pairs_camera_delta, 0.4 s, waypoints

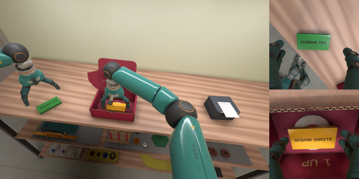R -100 86 681, -5 69 73, -99 -10 3, 113, tips 0 -66 146, 12 64 146, -12 64 147. L -457 24 640, -12 67 74, 69 -48 54, 126, tips 0 74 145, 12 -73 146, -12 -73 146. Base. Camera 578, 6 -71 -70

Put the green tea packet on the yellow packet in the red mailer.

R: position x=+10 y=-47 z=-50 grip=+1 thumb thumb_x=+0 thumb_y=+0 thumb_z=+0 index index_x=+0 index_y=+0 index_z=+0 middle middle_x=+0 middle_y=+0 middle_z=+0 | L: position x=-4 y=+42 z=+37 rotation rx=+0.1 ry=+0.0 rz=-0.7 thumb thumb_x=+0 thumb_y=+0 thumb_z=+0 index index_x=+0 index_y=+0 index_z=+0 middle middle_x=+0 middle_y=+0 middle_z=+0 | base forward=+0 left=+0 turn_left=+0.0
